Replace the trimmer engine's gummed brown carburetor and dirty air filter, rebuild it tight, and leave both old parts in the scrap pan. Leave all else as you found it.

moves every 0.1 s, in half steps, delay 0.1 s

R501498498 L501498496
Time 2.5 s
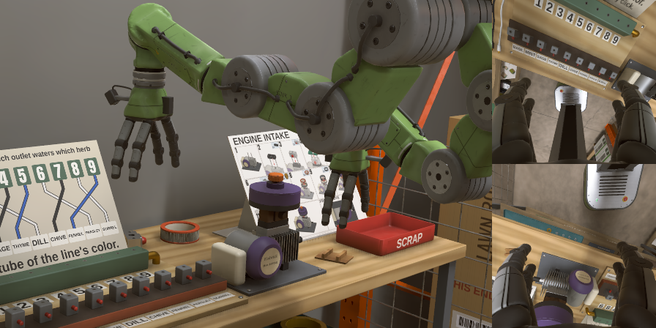C513 R559613663500600500456500410126t518426647i518574647m482574647r482426647e598577602 L459585624500600500543500590126t518574647i518426647m482426647r482574647e509538567

R501492498 L501492496
R501480496e499482502 L501480498e499482502
R501468496e500470500 L501468498e499468502
R501464498e499466502 L503464497e500464500
R503476499e499476502 L504474495e500476500
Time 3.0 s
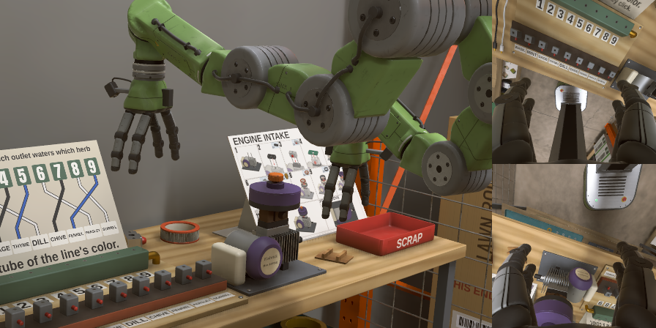C513 R559609663500600500457500410126t518426647i518574647m482574647r482426647e598574602 L459581624500600500543500590126t518574647i518426647m482426647r482574647e508535567

L501488496
hold
R499498497
hold
hold
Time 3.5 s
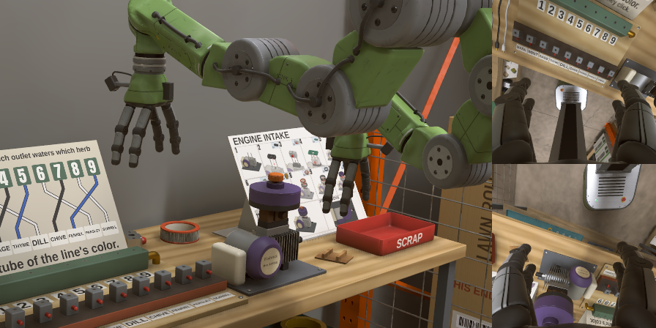C513 R559607663500600500456500410126t518426647i518574647m482574647r482426647e598571602 L459579624500600500543500590126t518574647i518426647m482426647r482574647e508532567

R486492493500518500500t500505500i500495500m500495500r500505500 L498498493
R467486490500540500500t500510500i500490500m500490500r500510500e492492516 L493498489500498500500
R453480489502566501500t500511500i500489500m500489500r500511500 L487498484500496500500
R449478487500586500500t500510500i500489500m500489500r500511500 L484498481500494500500
R447480487500596500500t500507500i500489500m500489500r500511500 L481500478500494500500
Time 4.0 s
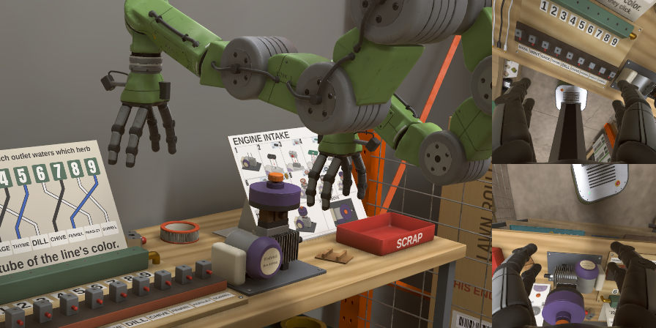C513 R550604661500600500423500436107t518438647i518561647m482561647r482439647e596569605 L456579622500600500541500591126t518574647i518426647m482426647r482574647e507532566

R448478485500600500500t500506500i500489500m500489500r500511500 L481498478502494501500
R448478485501600503500t500505500i500489500m500489500r500511500 L481498478502494501500
R450478486501600503500t500506500i500489500m500489500r500511500 L483498477500494500500
R449478487499600502500t500507500i500489500m500489500r500511500 L481498476500494500500
R447478487499602502500t500508500i500489500m500489500r500511500 L483498477500496500500
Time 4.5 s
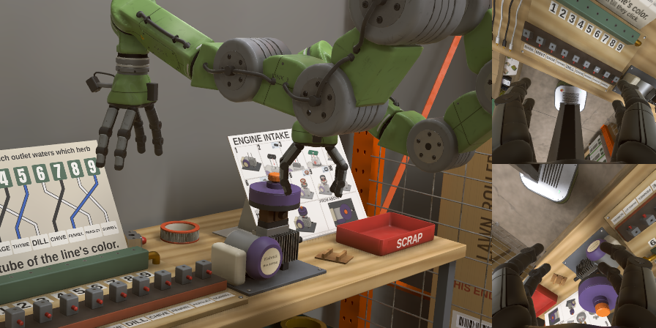C513 R537599658501600500402501519080t518448647i518545647m482545647r482455647e590564610 L451579617500600500536500593126t518574647i518426647m482426647r482574647e505532564

R447478487499602502500t500509500i500489500m500489500r500511500 L483500477500496500500
R450478486502600501500t500509500i500489500m500489500r500511500 L481500476500494500500
R449476487502598501500t500509500i500495500m500495500r500505500 L482498478500494500500
R449478487501594503500t500510500i500495500m500495500r500505500 L484498479500494500500
R452480486499576502500t500504499i500498499m500498499r500502499 L488498481
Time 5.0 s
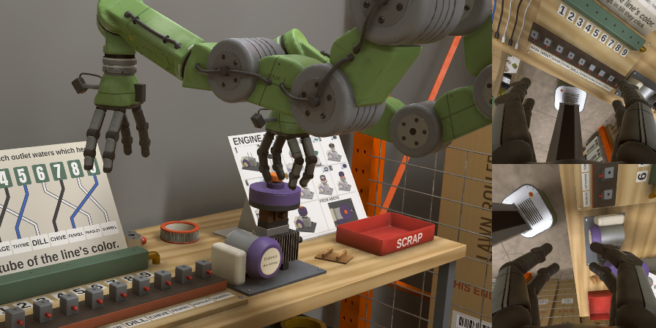C513 R524594656501600500444500583056t518461647i518533647m482533647r482467647e584559614 L447579612500600500532500595126t518574647i518426647m482426647r482574647e503532562

R460482487499552502500t500512497i500479494m500479494r500521494 L493498485499496502500
R478488492499526502500t500502500i500499500m500499500r500501500 L496498492
R493494497t500505499i500495499m500495499r500505499
Rt500500501i500509502m500509502r500491502
L503498497
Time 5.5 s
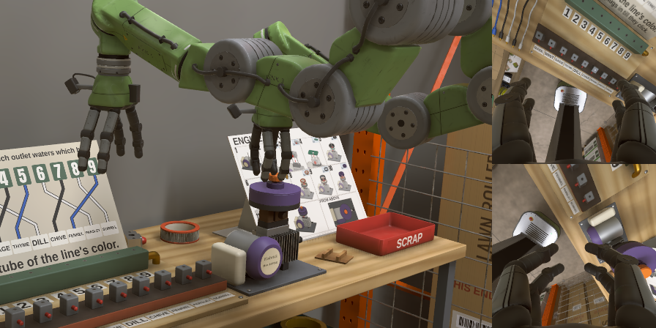C513 R517591654500600499474501597039t518470646i518525645m482525645r482475645e578556616 L445579610500600500530500595126t518574647i518426647m482426647r482574647e502532561

hold
hold
R501498496 L502498494
R503496497
hold
R503498497 L503496497
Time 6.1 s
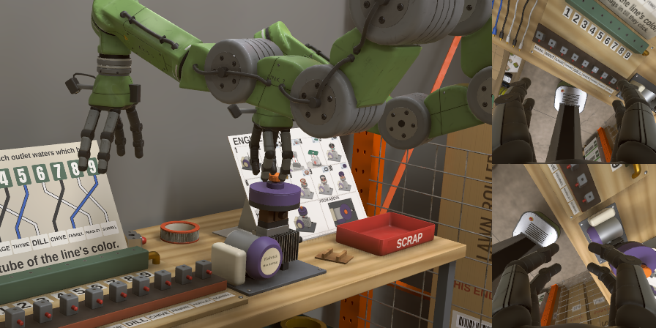C513 R517591654500600499474501596044t518470646i518530646m482530646r482470646e579556616 L445579610500600500530500595126t518574647i518426647m482426647r482574647e502532560

hold
hold
B501497500
B505488499
B509474499
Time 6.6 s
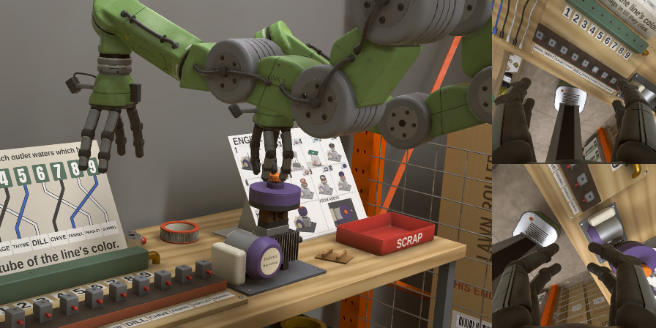C513 R517591654500600500474500596044t518470646i518530646m482530646r482470646e579556618 L445578610500600500530500595126t518574647i518426647m482426647r482574647e503532562

R502502507500500500500 B514461498
B517451498
B520446497
B520445497
B519449497
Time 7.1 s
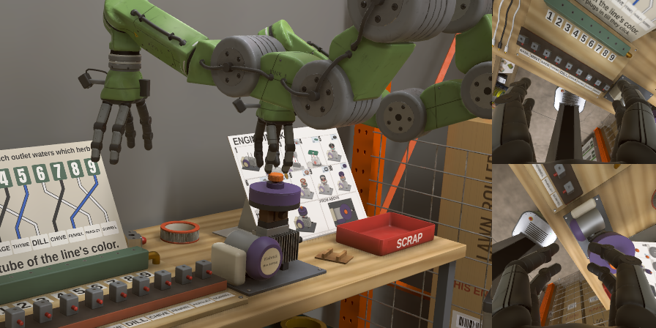C513 R520591676500600500474500597044t518470646i518530646m482530646r482470646e581556638 L447579632500600500531500595126t518574647i518426647m482426647r482574647e505532582

B516456498
B512467499
B507479499
hold
L501498490
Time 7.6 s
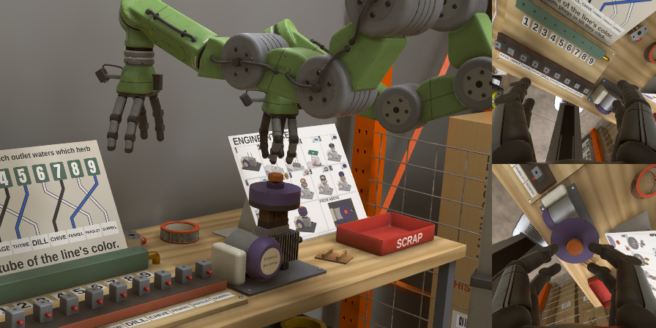C513 R523591699500600500475501597044t518470646i518530646m482530646r482470646e584556659 L450579656500600499531501595126t518574647i518426647m482426647r482574647e507532604

hold
hold
hold
hold
R504514501
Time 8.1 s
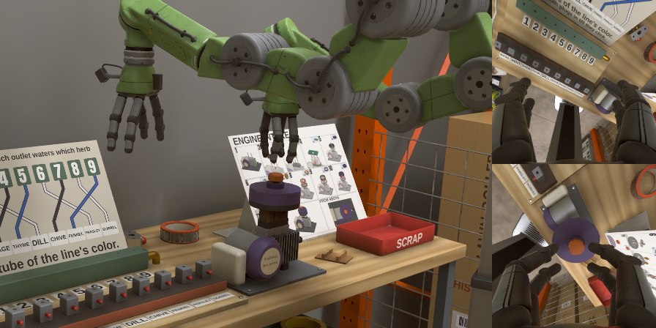C513 R523591697500600500475500597044t518470646i518530646m482530646r482470646e584556659 L450578654500600500531500595126t518574647i518426647m482426647r482574647e507532604

R503524497 L503498499
R504520495
R502506494
hold
hold
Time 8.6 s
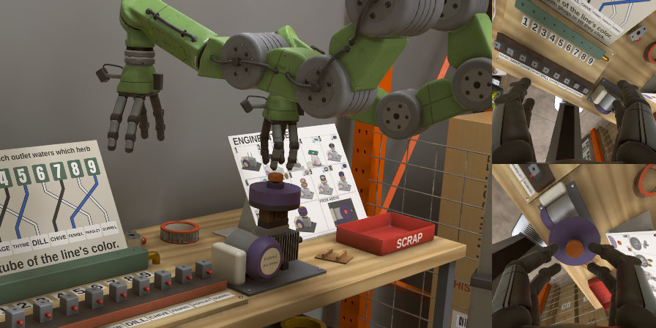C513 R524595698500600500475500597044t518470646i518530646m482530646r482470646e585560659 L450578655500600500531500595126t518574647i518426647m482426647r482574647e507532604

hold
hold
hold
hold
hold
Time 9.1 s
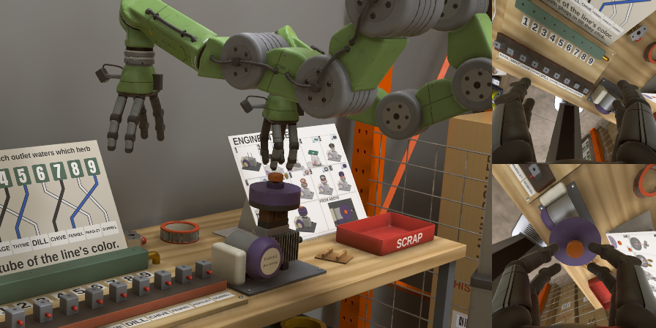C513 R524595698500600500475500597044t518470646i518530646m482530646r482470646e585560659 L450578655500600500531500595126t518574647i518426647m482426647r482574647e507532604

hold
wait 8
R500516500t500502500i500498500m500498500r500502500
R499534502t500504500i500496500m500496500r500504500e498520499
R499540502t500504500i500496500m500496500r500504500
R501532498t500504500i500496500m500496500r500504500
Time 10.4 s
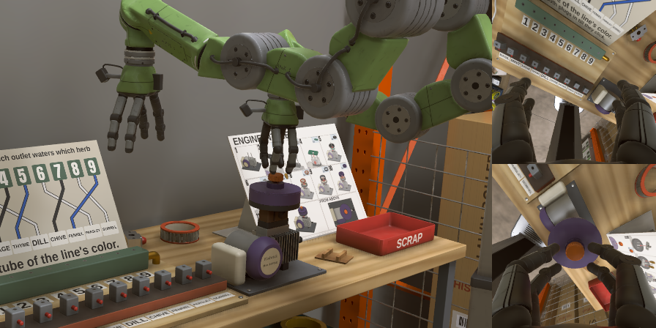C513 R523598698500600500475500597040t518472646i518528646m482528646r482472646e585562659 L450579655500600500531500595126t518574647i518426647m482426647r482574647e507532604

R501516498i500495499m500495499r500505499
Ri500499500m500499500r500501500
Rt500503499i500496499m500496499r500504499
Rt500507498i500491498m500491498r500509498
Rt500504501i500497501m500497501r500503501
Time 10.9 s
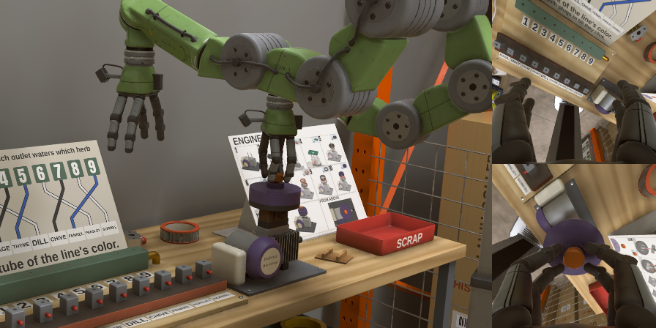C513 R523603698500600500475500597029t518477646i518522646m482522646r482478646e585565659 L450578655500600500531500595126t518574647i518426647m482426647r482574647e507532604

Rt500502501i500498501m500498501r500502501
Rt500502502i500499502m500499502r500501502
Rt500504500i500496500m500496500r500504500
Rt500505500i500496500m500496500r500504500
Rt500506500i500495500m500495500r500505500
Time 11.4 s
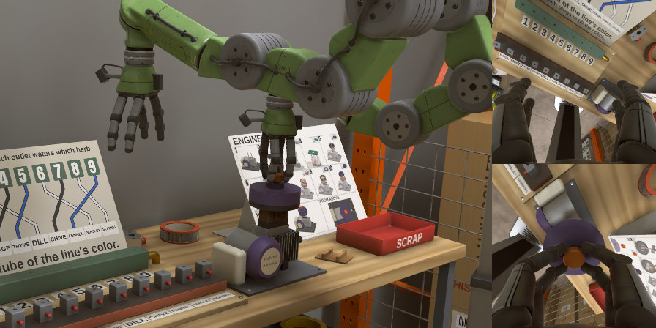C513 R523603698500600500475500597018t518484647i518517647m482517647r482483647e585565659 L450579655500600500531500595126t518574647i518426647m482426647r482574647e507532604

Rt500505500i500495500m500495500r500505500
Rt500500499i500499500m500495500r500505500
Rt500504498i500495498m500495498r500504498
Rt500508496i500489495m500490495r500510495
Rt500509497i500488495m500489495r500511495
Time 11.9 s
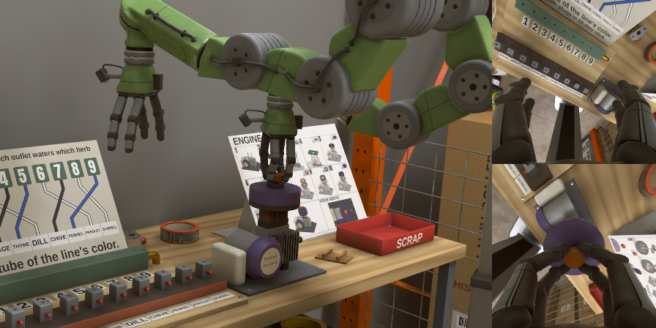C513 R523603698500600500475500597012t519486646i518514647m482514647r482486647e585565659 L450579655500600500531500595126t518574647i518426647m482426647r482574647e507532604

hold
hold
Rt500508497m500490496r500510496
Rt500509496i500488495m500488495r500512495
R501496496t499510496i500486494m500486494r500513494
R501494496i500485494m500485494r500514494
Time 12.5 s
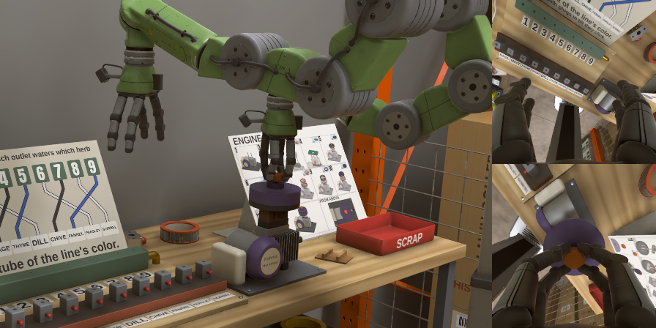C513 R523603698500600500475500597008t519489646i518513646m482512646r482488645e585565659 L450579655500600500531500595126t518574647i518426647m482426647r482574647e507532604

Rt499510496
hold
Rt500508497i500488495m500488495r500510496
R501494496500492500500t500507497i500491496m500491496r500508497
R501496496500452500500
R501496496500406500500t499507497
R501494496500380500500i500489496m500490496r500510496
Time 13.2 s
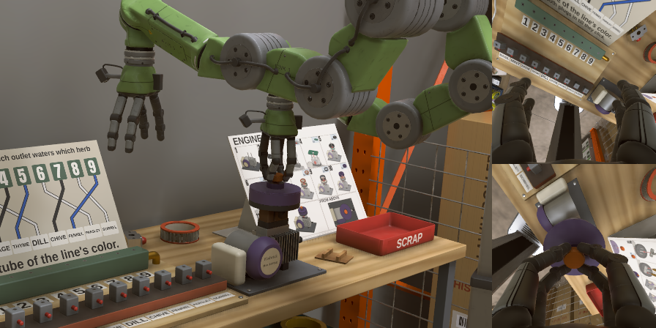C513 R523603698500600500463500593008t519489646i518513646m482512646r482488646e585564659 L450579655500600500531500595126t518574647i518426647m482426647r482574647e507532604

R501494496500374500500t499508497i500487495m500488495r500511495
R501494496500374500500t499509496i500486494m500487494r500513494
R501494496499374502500t499510496i500485493m500486494
R501494496499374502500e503472497
R501494496502374501500
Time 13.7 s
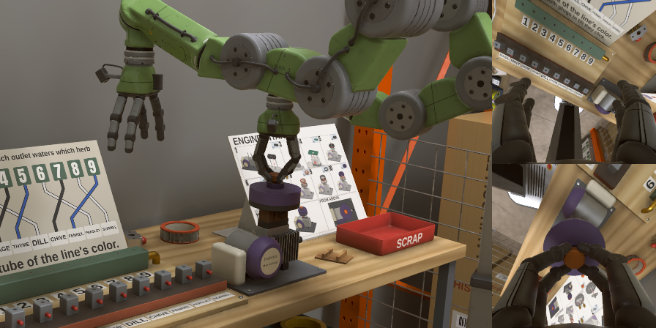C513 R523603698500600499400500499007t519489646i518512646m482512646r482488646e587558658 L450579655500600500531500595126t518574647i518426647m482426647r482574647e507532604

R501494496502374501500e498490499
R501494496500374500500e495504502
R501494496500374500500
R501494496500374500500e497496501
R501494496500374500500e497500503
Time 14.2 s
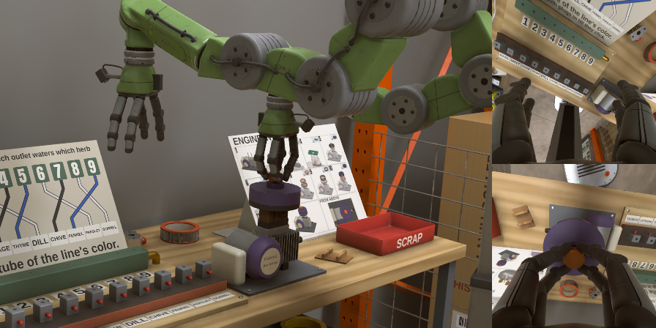C513 R523603698500600500447500415007t519489646i518512646m482511646r482488645e587556657 L450579655500600500531500595126t518574647i518426647m482426647r482574647e507532604

R501494496500374500500
R501494496500374500500
R501494496499374502500
R501494496499374502500
R501494496500374500500
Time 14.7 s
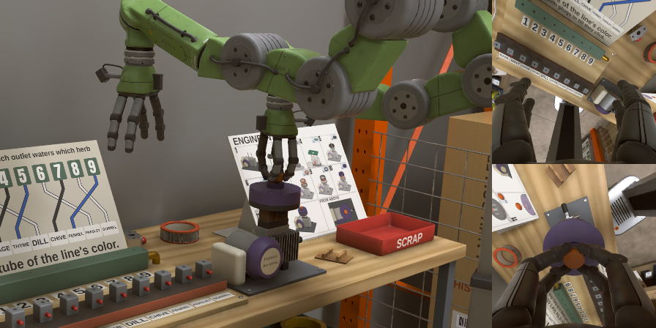C513 R523603698500600500553500415007t519489646i518512646m482511646r482488645e587554657 L450579655500600500531500595126t518574647i518426647m482426647r482574647e507532604

R501494496502374501500
R501494496502374501500
R501494496499374502500
R501494496500374500500
R501494496500374500500
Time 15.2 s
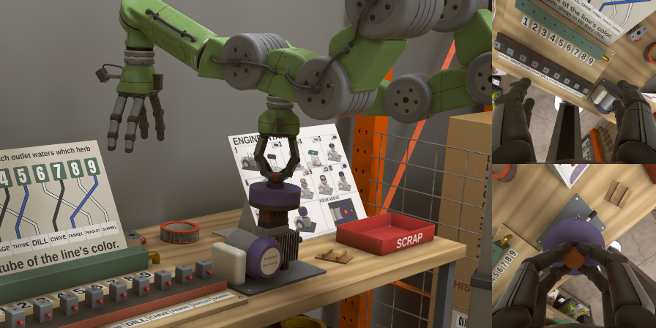C513 R523603698500600500600500510007t519489646i518512646m482511646r482489645e588551657 L450579655500600500531500595126t518574647i518426647m482426647r482574647e507532604

R501494496500374500500
R501494496500372500500
R501494496500380500500
R501494496500424500500
R501494496500470500500
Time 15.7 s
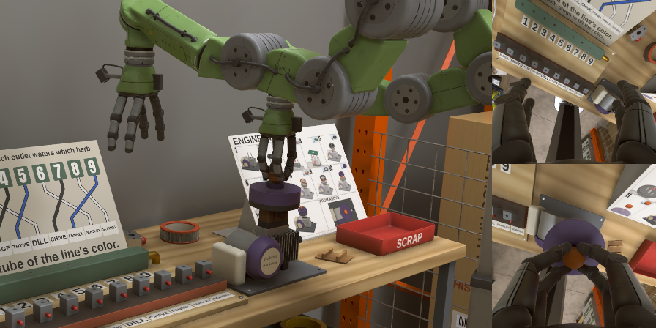C513 R523603698500600500529500596007t519489646i518512646m482511646r482489645e588551657 L450579655500600500531500595126t518574647i518426647m482426647r482574647e507532604

Rt499508497i501488495m501489495r501510496
Rt499506497i501491496m501491496r501508497
R501494496500500500500t499504498i501493497m501493497r501506498
Rt500502499i500497499m500497499r500502499
Rt500499500i500499500m500500499r500500499
Ri500501500m500501500r500499500
Rt500498500m500501500r500499500
Rt500498500i500502499m500502500r500498500
Rt500493500i500505500m500505500r500494500
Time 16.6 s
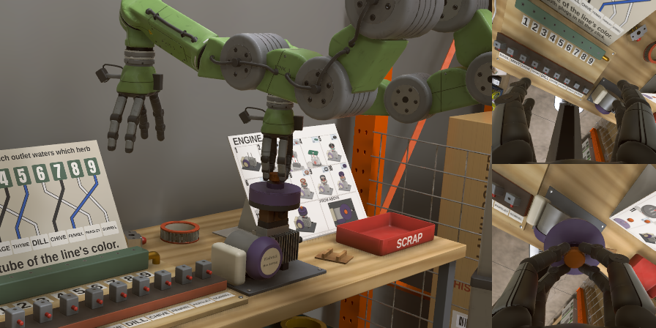C513 R523602698500600500524500597013t519487646i518515647m482514646r482486646e588551657 L450579655500600500531500595126t518574647i518426647m482426647r482574647e507532604

Rt499486500i500512500m500513500r500486500
Ri500515500m500515500r500485500
Rt499493500i500508500m500510500r500492500
Ri500502500m500503500
R503500499m500499500
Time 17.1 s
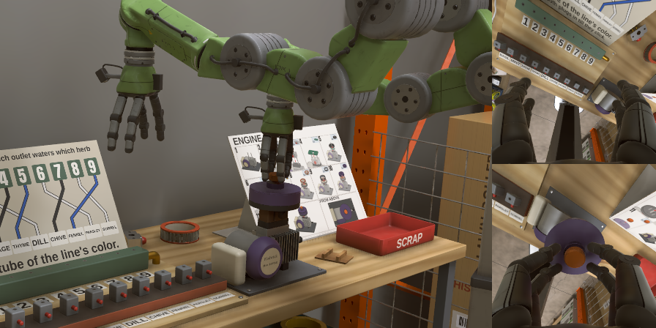C513 R523602698500600500523500597039t518473646i518528646m482529647r482472646e588551657 L450579655500600500531500595126t518574647i518426647m482426647r482574647e507532604

R503500499500508500500e497512501 Le497498501
R506500496500550500500
R507498492500594500500
R507496487500620500500
R503498486500626500500
